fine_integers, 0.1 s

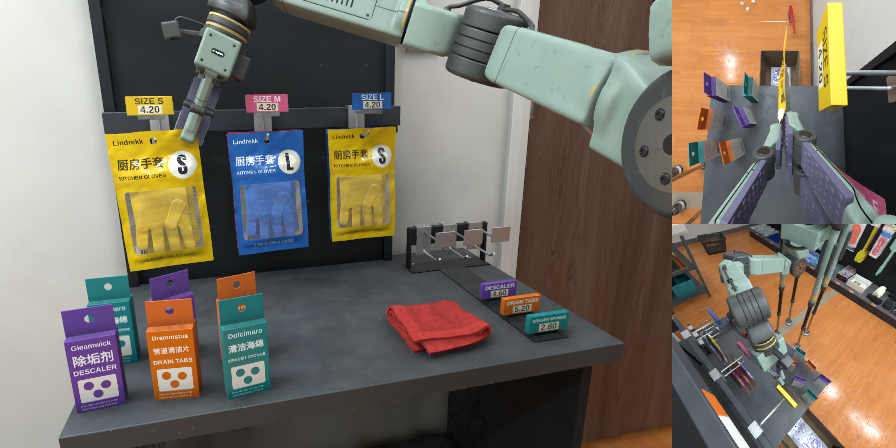R 792 301 1014, 7 41 -91, 98 -19 -1, 1. Base. Camera 48 404 1056, 88 -41 -26, -43 -90 -2
79174,30125,101379,-21779,-17942,-4681,148,0,0,0

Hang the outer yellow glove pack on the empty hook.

82238,29824,101329,-21655,-18026,-4815,0,-20,2,0
